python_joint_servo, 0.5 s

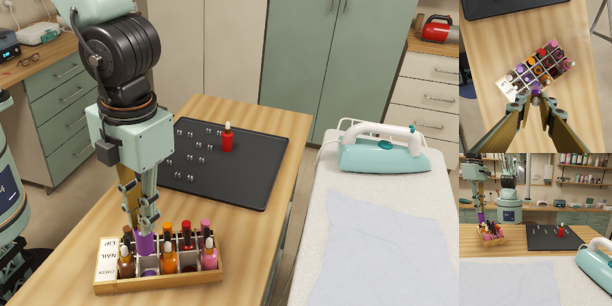R joints 10 28 119 0 33 -82, 657 -115 191, -1 0 -100, 95 -32 -1, 20. Torso joints 148. Camera 956 -569 729, -22 78 -58, 95 30 4
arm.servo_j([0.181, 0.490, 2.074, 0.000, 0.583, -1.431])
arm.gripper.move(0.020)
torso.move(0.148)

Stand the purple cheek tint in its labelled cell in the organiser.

arm.servo_j([0.181, 0.592, 2.116, -0.002, 0.435, -1.428])
arm.gripper.move(0.014)
